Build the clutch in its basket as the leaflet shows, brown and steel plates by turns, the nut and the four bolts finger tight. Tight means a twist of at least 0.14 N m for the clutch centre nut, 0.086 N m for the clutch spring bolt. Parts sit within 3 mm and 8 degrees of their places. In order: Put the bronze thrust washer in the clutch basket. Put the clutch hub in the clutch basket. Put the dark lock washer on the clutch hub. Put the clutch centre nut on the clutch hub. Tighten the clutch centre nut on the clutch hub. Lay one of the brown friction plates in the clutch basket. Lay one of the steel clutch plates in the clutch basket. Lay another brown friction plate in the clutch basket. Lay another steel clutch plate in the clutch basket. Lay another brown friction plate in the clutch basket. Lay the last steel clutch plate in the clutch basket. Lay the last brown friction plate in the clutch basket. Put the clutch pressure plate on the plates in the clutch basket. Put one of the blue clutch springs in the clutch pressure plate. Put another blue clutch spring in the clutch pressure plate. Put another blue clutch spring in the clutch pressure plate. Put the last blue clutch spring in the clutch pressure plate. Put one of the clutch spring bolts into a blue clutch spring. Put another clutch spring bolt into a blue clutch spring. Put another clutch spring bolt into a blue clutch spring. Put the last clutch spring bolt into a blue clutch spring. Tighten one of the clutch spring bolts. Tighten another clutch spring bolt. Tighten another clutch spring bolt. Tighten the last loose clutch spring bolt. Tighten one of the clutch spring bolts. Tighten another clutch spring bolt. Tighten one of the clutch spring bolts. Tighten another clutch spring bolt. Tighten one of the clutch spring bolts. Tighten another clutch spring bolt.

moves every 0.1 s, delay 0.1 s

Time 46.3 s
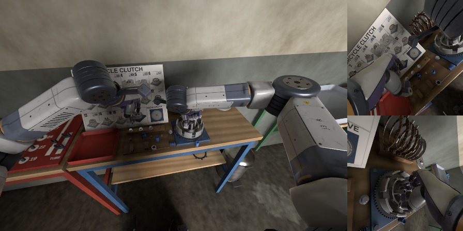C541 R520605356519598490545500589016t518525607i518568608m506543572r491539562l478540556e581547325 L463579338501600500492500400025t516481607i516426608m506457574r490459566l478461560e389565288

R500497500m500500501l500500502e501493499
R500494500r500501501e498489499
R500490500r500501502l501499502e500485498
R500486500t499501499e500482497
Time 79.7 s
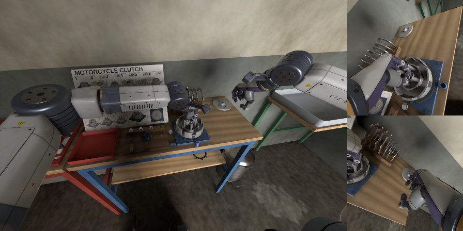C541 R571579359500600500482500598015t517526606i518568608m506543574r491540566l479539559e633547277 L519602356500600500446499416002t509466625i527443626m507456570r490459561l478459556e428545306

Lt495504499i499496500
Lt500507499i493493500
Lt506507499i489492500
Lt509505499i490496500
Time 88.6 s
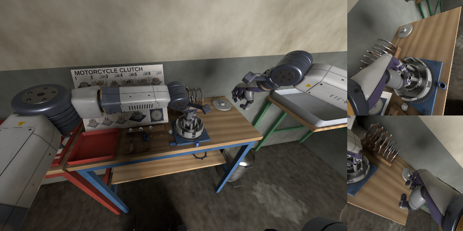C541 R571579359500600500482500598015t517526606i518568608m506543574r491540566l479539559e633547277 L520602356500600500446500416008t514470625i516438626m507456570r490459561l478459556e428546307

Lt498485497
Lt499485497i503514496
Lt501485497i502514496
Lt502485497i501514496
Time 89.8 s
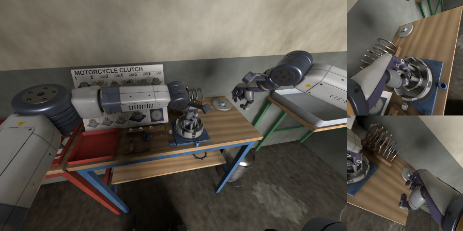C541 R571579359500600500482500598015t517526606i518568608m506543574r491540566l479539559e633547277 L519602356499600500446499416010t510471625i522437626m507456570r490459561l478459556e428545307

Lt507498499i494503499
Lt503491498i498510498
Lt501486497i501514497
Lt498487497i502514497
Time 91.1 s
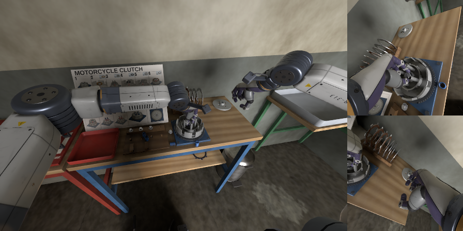C541 R571579359500600500482500598015t517526606i518568608m506543574r491540566l479539559e633547277 L519602356500600500446500416002t507466625i525442626m507456570r490459561l478459556e428545307

Lt494499499i504501499
Lt492500499i504500499
Lt494502499i501498499
Lt498505499i496494500
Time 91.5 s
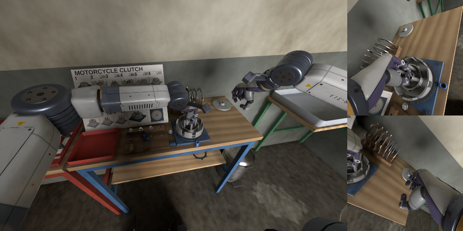C541 R571579359500600500482500598015t517526606i518568608m506543574r491540566l479539559e633547277 L519602356499600500447499415002t509466626i528442626m507456570r490459561l478459556e428545307

Lt504507499i491493500
L501501499t508507499i488494500
Lt508502499i491499499
Lt504494498i496507498
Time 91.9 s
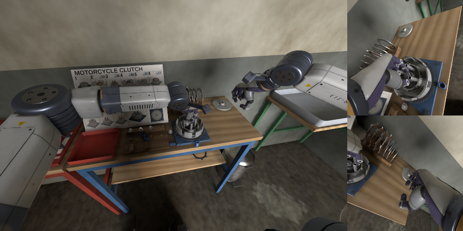C541 R571579359500600500482500598015t517526606i518568608m506543574r491540566l479539559e633547277 L519602356499600500446499416011t512471625i520436626m507456570r490459561l478459556e428545307

Lt502487498i501513498
Lt501486497i502515497
Lt498487498
Lt498487497i503514496
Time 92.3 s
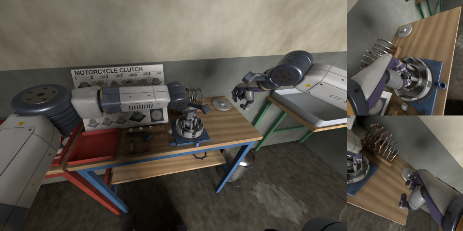C541 R571579359500600500482500598015t517526606i518568608m506543574r491540566l479539559e633547277 L519602356500600500446500416008t516470625i515438626m507456570r490459561l478459556e428546307

Lt498486497
Lt498486496i504514495
Lt499485497i504514496
Lt499485497i504515496
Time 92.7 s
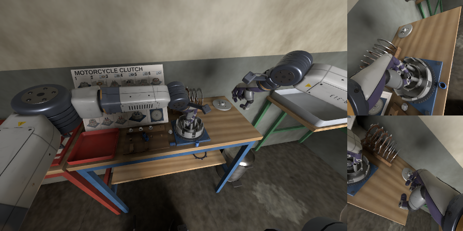C541 R571579359500600500482500598015t517526606i518568608m506543574r491540566l479539559e633547277 L519602356500600500446500416006t512469625i518439626m507456570r490459561l478459556e428546307

Lt500485497
Lt501485497i500514495
Li498514495
Lt495498499i504502499
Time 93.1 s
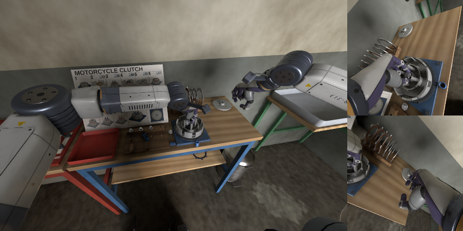C541 R571579359500600500482500598015t517526606i518568608m506543574r491540566l479539559e633547277 L519602356500600500446500416002t508466625i525442626m507456570r490459561l478459556e428545307

Lt492500499i505500499
Lt493501499i503498499
Lt496504499i498495500
Lt501507499i492493500
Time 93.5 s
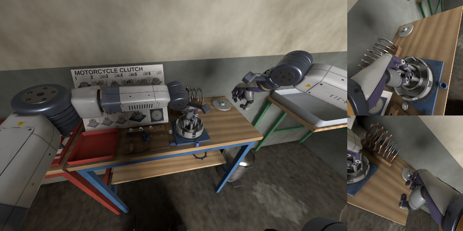C541 R571579359500600500482500598015t517526606i518568608m506543574r491540566l479539559e633547277 L519602356499600500447499415002t509466625i528442625m507456570r490459561l478459556e428545306

Lt507507499i489493500
Lt509505500i490497500
Lt507497499i495504499
Lt503489498i499511498
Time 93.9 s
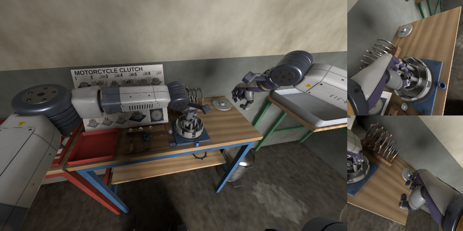C541 R571579359500600500482500598015t517526606i518568608m506543574r491540566l479539559e633547277 L519602356499600500446500416012t514472624i517435625m507456570r490459561l478459556e428546307

Lt501486497i501515497
Lt498488497i502513497
Lt497488497
Li503513496
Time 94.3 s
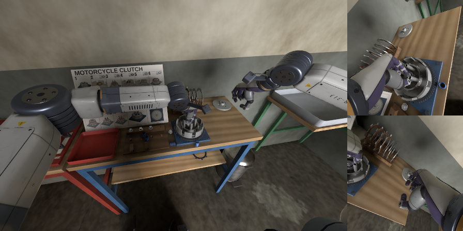C541 R571579359500600500482500598015t517526606i518568608m506543574r491540566l479539559e633547277 L519602356500600500446500416007t516469624i515439626m507456570r490459561l478459556e428546307

Lt497487497i504513496
Lt498486497
Lt498485497i504514496
Lt499485497i503514496
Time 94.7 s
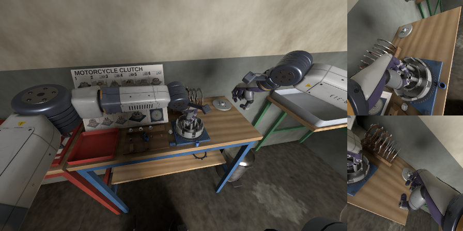C541 R571579359500600500482500598015t517526606i518568608m506543574r491540566l479539559e633547277 L520602356500600500446500416005t511468624i520440626m507456570r490459561l478459556e428546307

Lt500485497i502514496
Lt502485498i499514496
Lt496498500i503502500
Lt493500499i504500499
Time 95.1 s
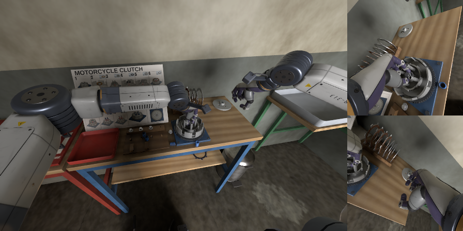C541 R571579359500600500482500598015t517526606i518568608m506543574r491540566l479539559e633547277 L519602356500600500446500416001t508466625i526443626m507456570r490459561l478459556e428545307

Li504499499
Lt495503499i501496500
Lt499506499i495494500
Lt505507499i490492500
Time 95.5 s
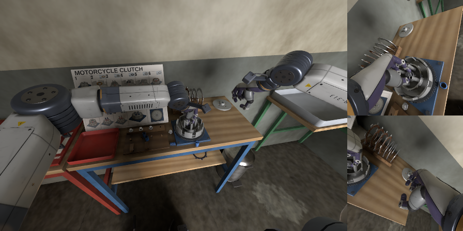C541 R571579359500600500482500598015t517526606i518568608m506543574r491540566l479539559e633547277 L519602356499600500447499415002t509466625i528442625m507456570r490459561l478459556e428545306

Lt508507499i488494500
Lt508500499i492501499
Lt504492499i497509499
Lt501486498i501514498
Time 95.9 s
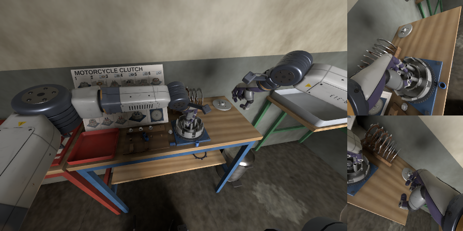C541 R571579359500600500482500598015t517526606i518568608m506543574r491540566l479539559e633547277 L519602356499600500446500416012t515472624i516435626m507456570r490459561l478459556e428546307

Lt498487497i502514497
Lt498487497
Lt497487497i503513496
Li504513496
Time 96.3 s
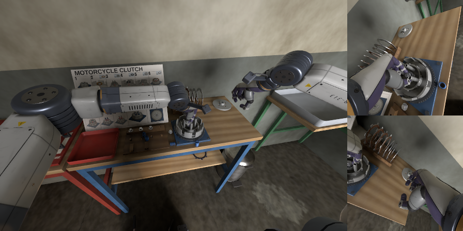C541 R571579359500600500482500598015t517526606i518568608m506543574r491540566l479539559e633547277 L520602356500600500446500416007t515469625i515439626m507456570r490459561l478459556e428546307

Lt498486497i505514496
Lt499485497
Lt499485497i502514496
Lt501485497i501514495
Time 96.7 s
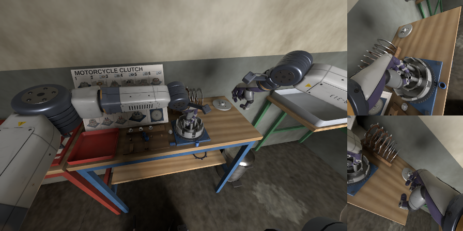C541 R571579359500600500482500598015t517526606i518568608m506543574r491540566l479539559e633547277 L520602356500600500446500416005t510467625i521440626m507456570r490459561l478459556e428546307

Lt502485497
Lt497497500i504503500
Lt494499500i504501500
Lt492500499i505500499
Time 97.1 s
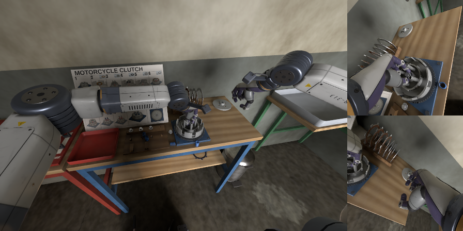C541 R571579359500600500482500598015t517526606i518568608m506543574r491540566l479539559e633547277 L519602356500600500446500416002t508465625i526442626m507456570r490459561l478459556e428545307

Lt493502499i502498499
Lt497505498i497495499
Lt502507498i491493500
Lt507507499i488493501
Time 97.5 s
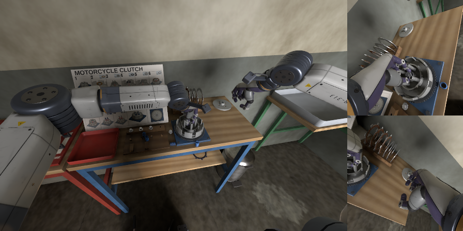C541 R571579359500600500482500598015t517526606i518568608m506543574r491540566l479539559e633547277 L519602356499600500447499415003t509466626i527442625m507456570r490459561l478459556e428545307

Lt508503499i490498500
Lt506495499i496506499
Lt502488498i500512497
Lt501486498i502515497
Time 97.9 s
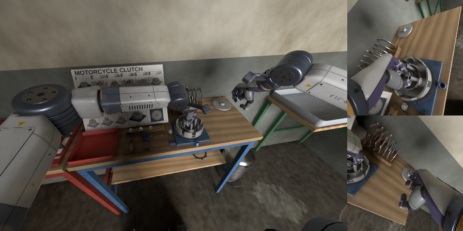C541 R571579359500600500482500598015t517526606i518568608m506543574r491540566l479539559e633547277 L519602356499600500446500416010t516471624i515437626m507456570r490459561l478459556e428546307

Lt498487497
Lt498487497i503514496
Lt498486496
Lt498486496i504514495
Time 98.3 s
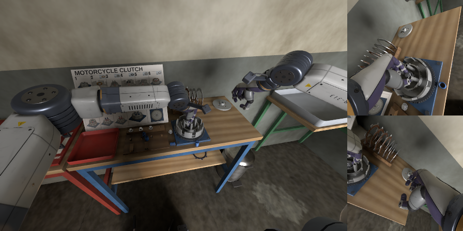C541 R571579359500600500482500598015t517526606i518568608m506543574r491540566l479539559e633547277 L519602356500600500446500416008t514470625i516439626m507456570r490459561l478459556e428546307

Lt498485497i504514496
Lt499484497i504514496
hold
Lt502485498i501514496
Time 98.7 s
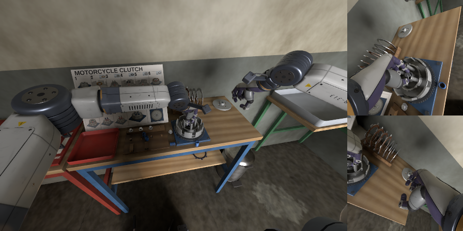C541 R571579359500600500482500598015t517526606i518568608m506543574r491540566l479539559e633547277 L520602356500600500446500416003t507466624i523441626m507456570r490459561l478459556e428546307

Lt503486498i499514496
Lt496498500i504502500
Lt493500499i505500499
Lt493501499i504499499
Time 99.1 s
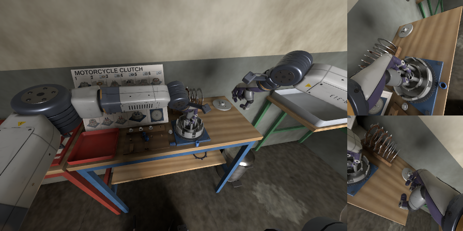C541 R571579359500600500482500598015t517526606i518568608m506543574r491540566l479539559e633547277 L519602356500600500446500416002t509466626i527442627m507456570r490459561l478459556e428545307

Lt495504498i499496499
Lt500507499i493493500
Lt505507499i488493500
Lt509505499i489496500
